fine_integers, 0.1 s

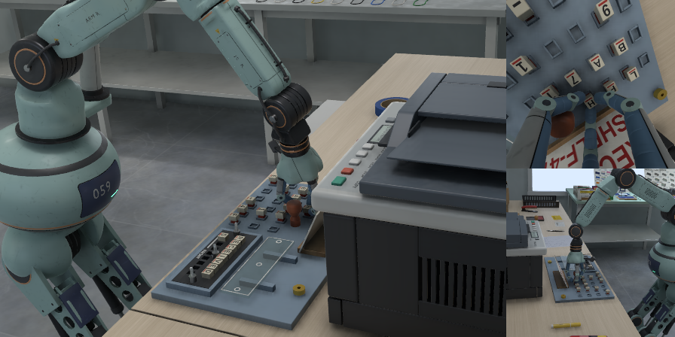R 525 89 42, 1 22 -98, 89 45 11, 17, tips 0 -18 146, 13 7 146, -15 9 146. Base. Camera 1126 -1231 811, -44 80 -42, 89 44 -9
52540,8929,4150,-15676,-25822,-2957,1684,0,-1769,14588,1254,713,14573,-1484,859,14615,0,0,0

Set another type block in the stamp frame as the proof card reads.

52542,8927,4150,-15677,-25823,-2957,184,0,-1315,14408,829,509,14333,-824,481,14319,-8,21,-1
